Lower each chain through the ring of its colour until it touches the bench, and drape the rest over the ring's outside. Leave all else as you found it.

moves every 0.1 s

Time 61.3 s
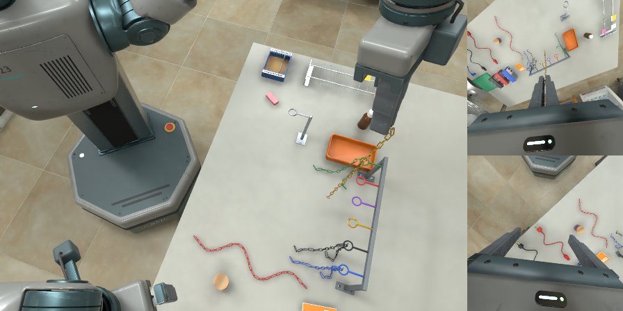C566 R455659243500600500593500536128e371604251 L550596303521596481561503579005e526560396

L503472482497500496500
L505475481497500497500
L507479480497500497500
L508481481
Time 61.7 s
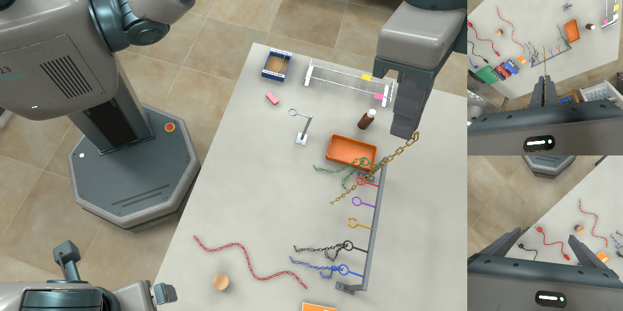C566 R455659242500600500593500536128e371604251 L552588297524595478561503579005e522556390

L509485482
L509488484
L508492486
L507497488
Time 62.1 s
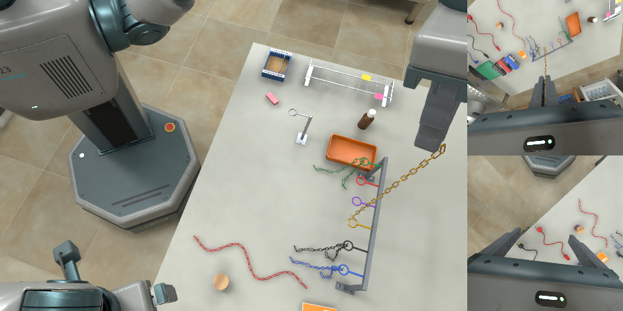C566 R455659242500600500593500536128e371604251 L555584291525594477561503579005e520554382

L506501491
L504502494
L502502497
hold
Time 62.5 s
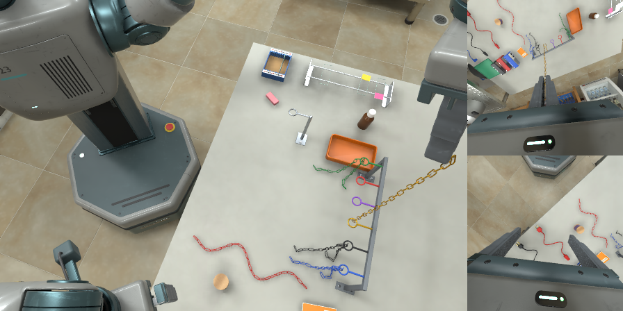C566 R455659243500600500593500536128e371604251 L558584288525594477561503579005e520554379

hold
L499499501
hold
hold
